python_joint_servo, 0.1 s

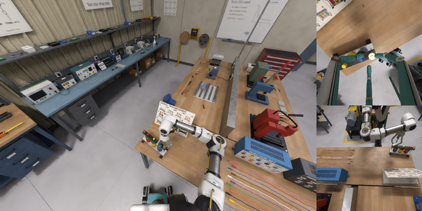R joints 78 35 -75 106 -98 100 71, 450 -61 206, 1 0 -100, -100 5 -1, 40, tips 0 -26 200, 23 13 199, -23 13 200. Torso joints 491. Base. Camera 57 -9 1137, 68 -1 -73, -2 -100 0
arm.servo_j([1.368, 0.611, -1.317, 1.842, -1.710, 1.740, 1.243])
arm.gripper.move(0.040)
arm.move_thumb(0.000, -0.026, 0.200)
arm.move_index(0.023, 0.013, 0.199)
arm.move_middle(-0.023, 0.013, 0.200)
torso.move(0.491)
base.move(0.000, 0.000, 0.000)

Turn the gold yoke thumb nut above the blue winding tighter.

arm.servo_j([1.363, 0.637, -1.319, 1.871, -1.702, 1.746, 1.213])
arm.move_index(0.023, 0.013, 0.200)
